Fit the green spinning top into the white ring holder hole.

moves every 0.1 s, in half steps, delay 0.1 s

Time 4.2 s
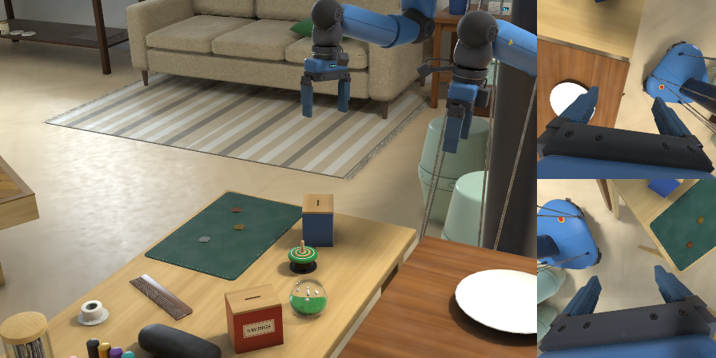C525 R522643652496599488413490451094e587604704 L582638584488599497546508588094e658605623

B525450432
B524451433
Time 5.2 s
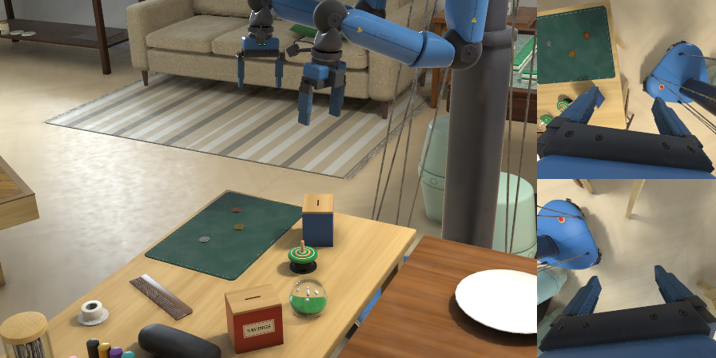C525 R486643710493599489402491481094e564604741 L521638627488599500572508569094e603605641

hold
hold
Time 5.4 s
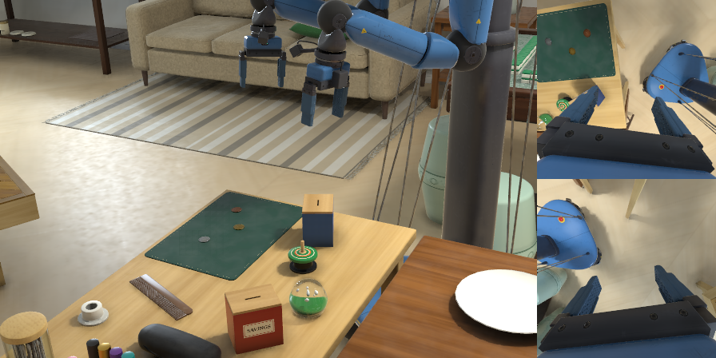C525 R487643709492599489402490481094e564604741 L522638626488599501571508569094e603605641

hold
hold
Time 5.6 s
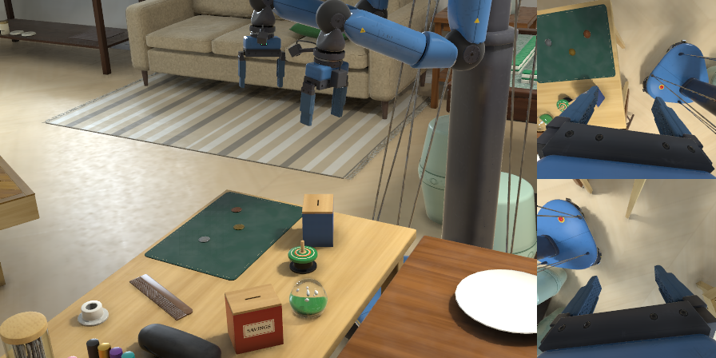C525 R486643710493599489402491481094e564604741 L521638627488599500572509569094e603605641

hold
hold
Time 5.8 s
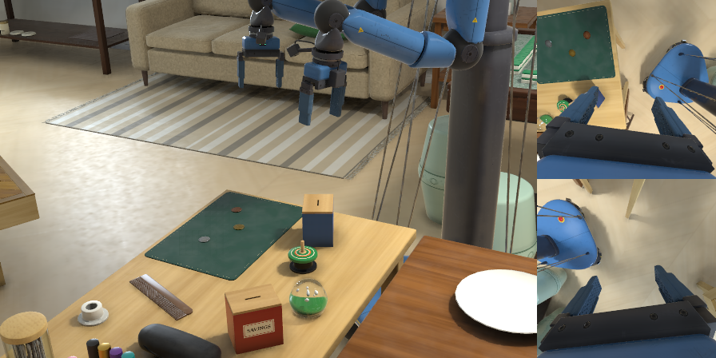C525 R486643710493599489402491481094e564604741 L521638627488599500572509569094e603605641

L500498485501494504460
L495496472502488506460
